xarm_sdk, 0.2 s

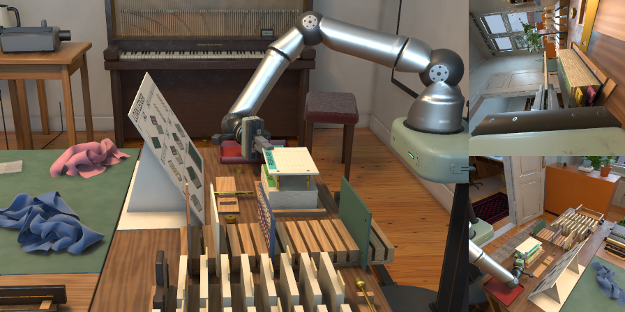R 528 144 102, -34 94 0, 0 -1 -100, 4. Base. Camera 689 1434 575, -5 -93 -35, -100 6 1
arm.set_servo_cartesian([527.8, 143.6, 101.6, -90.2, 0.2, 19.7])
arm.set_gripper_position(31)
base.move(0.0, 0.0, 0.0)

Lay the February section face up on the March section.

arm.set_servo_cartesian([527.7, 143.6, 96.9, -92.0, 0.9, 19.8])
arm.set_gripper_position(3)
base.move(0.0, 0.2, 0.0)
